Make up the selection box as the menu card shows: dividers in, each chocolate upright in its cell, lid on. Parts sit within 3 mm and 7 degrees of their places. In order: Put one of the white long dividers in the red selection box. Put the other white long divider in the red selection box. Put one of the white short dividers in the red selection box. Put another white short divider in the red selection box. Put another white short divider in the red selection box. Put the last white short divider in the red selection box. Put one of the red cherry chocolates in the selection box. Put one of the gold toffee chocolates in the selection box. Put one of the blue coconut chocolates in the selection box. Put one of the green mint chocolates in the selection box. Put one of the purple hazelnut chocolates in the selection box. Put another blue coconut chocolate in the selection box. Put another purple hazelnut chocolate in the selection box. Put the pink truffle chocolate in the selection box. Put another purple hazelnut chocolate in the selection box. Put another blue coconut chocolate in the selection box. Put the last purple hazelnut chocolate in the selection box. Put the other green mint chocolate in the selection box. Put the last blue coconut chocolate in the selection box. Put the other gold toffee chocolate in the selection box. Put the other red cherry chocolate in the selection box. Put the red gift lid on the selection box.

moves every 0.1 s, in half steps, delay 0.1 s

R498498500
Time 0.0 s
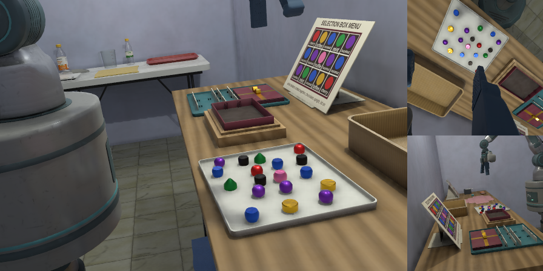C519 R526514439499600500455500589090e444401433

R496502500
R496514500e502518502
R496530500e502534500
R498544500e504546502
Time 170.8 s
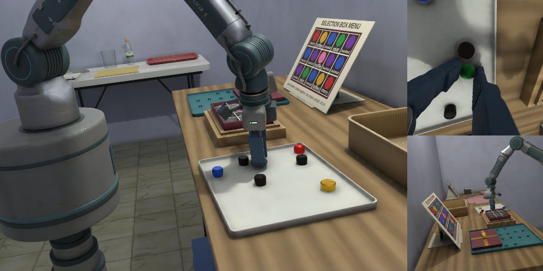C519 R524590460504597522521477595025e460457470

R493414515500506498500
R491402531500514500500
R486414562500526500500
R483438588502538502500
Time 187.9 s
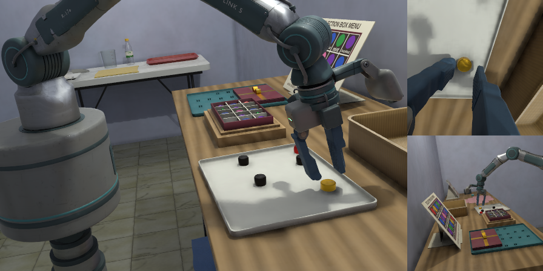C519 R555584417522598503597478514035e467475455

hold
R496496502
hold
hold
R498516502
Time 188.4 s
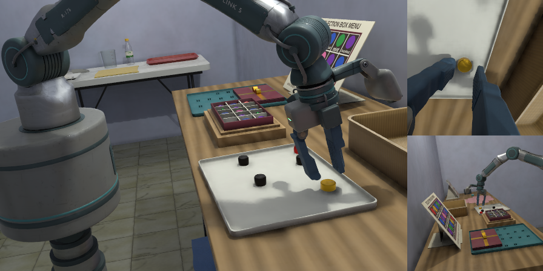C519 R555584418522597503597478514035e467475455

R498532502
R498536500
R496524500
R494512501
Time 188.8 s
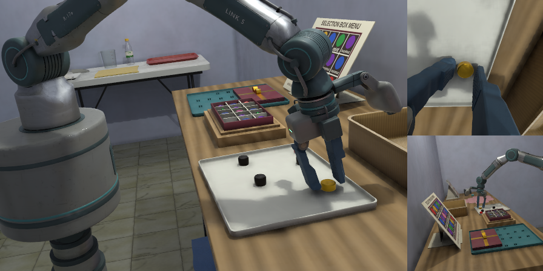C519 R555590418522598503597478514035e468478455

hold
hold
R498496500500502500487
hold
hold
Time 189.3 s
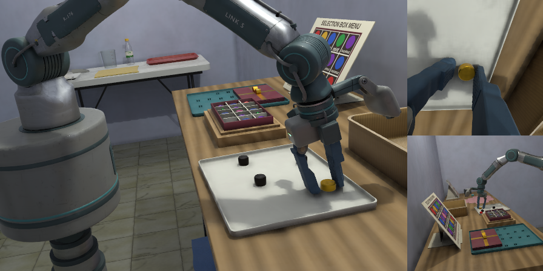C519 R555591418522598503597478513035e468479454

hold
hold
hold
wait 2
R498474500
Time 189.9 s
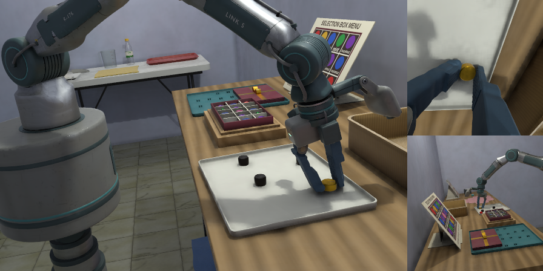C519 R555591418522598503597478513026e468479454

R496450502
R491422513
R485410530
R475414553
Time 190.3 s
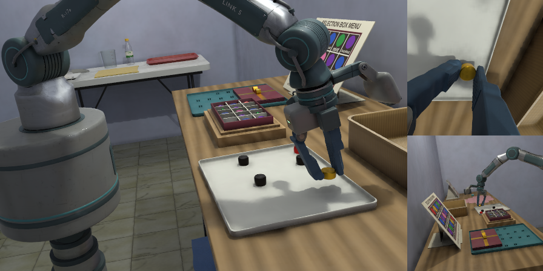C519 R554583418522597503597478513026e466473456

R465436574
R456462589
R453482595
R453494597
